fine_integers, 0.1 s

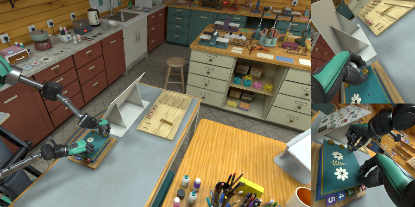R 517 75 81, 32 28 -91, 66 62 42, 3, tips 15 38 123, 23 56 126, 6 56 126, -10 40 66, -21 39 60. L 557 217 81, 0 0 -100, -24 -97 0, 13, tips 13 -31 124, 24 -60 125, 6 -59 124, -10 -40 61, -21 -40 55. Base. Camera 988 -568 977, -12 78 -61, 99 17 1
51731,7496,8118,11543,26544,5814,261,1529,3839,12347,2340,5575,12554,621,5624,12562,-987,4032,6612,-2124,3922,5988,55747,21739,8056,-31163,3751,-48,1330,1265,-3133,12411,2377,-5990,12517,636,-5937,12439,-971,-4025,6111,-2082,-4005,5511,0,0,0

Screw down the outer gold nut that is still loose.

51707,7350,7305,11572,26598,5680,1640,1355,2441,12697,2339,5506,12547,619,5549,12552,-996,4058,6570,-2131,3934,5954,55701,21580,7936,-31306,-758,108,0,1765,-4333,12112,2272,-5443,12352,624,-5595,12322,-971,-4020,5859,-2094,-3983,5354,4,-2,-3
